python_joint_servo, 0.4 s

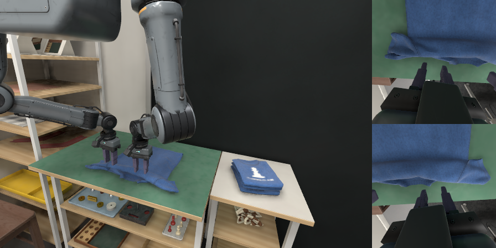R joints -5 14 -42 86 -20 -71 56, 275 -72 79, 2 0 -100, 12 -99 0, 36. L joints -12 8 -31 88 1 -72 24, 285 101 79, 2 0 -100, -12 -99 0, 36. Torso joints 695. Base. Camera -373 -460 571, 91 26 -33, 30 -95 7
right.servo_j([-0.080, 0.244, -0.733, 1.500, -0.352, -1.243, 0.975])
right.gripper.move(0.036)
left.servo_j([-0.215, 0.141, -0.545, 1.533, 0.018, -1.261, 0.421])
left.gripper.move(0.036)
torso.move(0.695)
base.move(0.000, 0.000, 0.000)

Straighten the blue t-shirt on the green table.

right.servo_j([-0.056, 0.205, -0.742, 1.426, -0.327, -1.229, 0.983])
left.servo_j([-0.186, 0.105, -0.537, 1.460, 0.026, -1.248, 0.433])
